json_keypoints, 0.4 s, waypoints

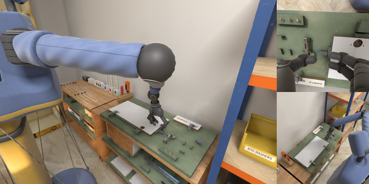R 712 -409 120, 21 -4 -98, -20 98 -8, 32, tips 0 -28 158, 15 27 160, -15 26 160. Base. Camera 133 -1008 751, 51 76 -40, 83 -56 -1
{"arm": {"points": [687.6, -404.6, 237.7, 717.7, -434.5, 122.5, 707.3, -383.9, 118.3], "thumb": [0.0, -27.8, 158.4], "index": [15.2, 26.8, 160.0], "middle": [-15.2, 26.3, 160.2]}, "base": [0.0, 0.0, 0.000]}

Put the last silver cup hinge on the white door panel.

{"arm": {"points": [737.6, -478.9, 234.5, 744.4, -504.9, 114.7, 733.8, -454.2, 114.3], "thumb": [0.0, -27.7, 158.8], "index": [15.2, 26.7, 160.1], "middle": [-15.2, 26.8, 160.4]}}
